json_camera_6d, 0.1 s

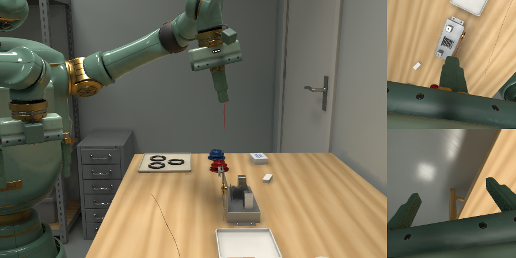R -317 94 776, 0 97 23, 86 -12 50, 110. L 69 -75 898, 21 95 22, -96 24 -12, 0. Camera 1232, 0 -97 -23
{"right": {"position": [-0.317, 0.094, 0.776], "rotation": [-0.515, -0.193, 0.835, 0.857, -0.118, 0.501], "gripper": 0.110}, "left": {"position": [0.069, -0.075, 0.898], "rotation": [0.169, 0.183, -0.969, -0.963, 0.238, -0.123], "gripper": 0.000}}

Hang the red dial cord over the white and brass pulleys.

{"right": {"position": [-0.317, 0.094, 0.775], "rotation": [-0.515, -0.193, 0.836, 0.857, -0.118, 0.501], "gripper": 0.110}, "left": {"position": [0.069, -0.075, 0.898], "rotation": [0.169, 0.183, -0.969, -0.963, 0.238, -0.123], "gripper": 0.000}}
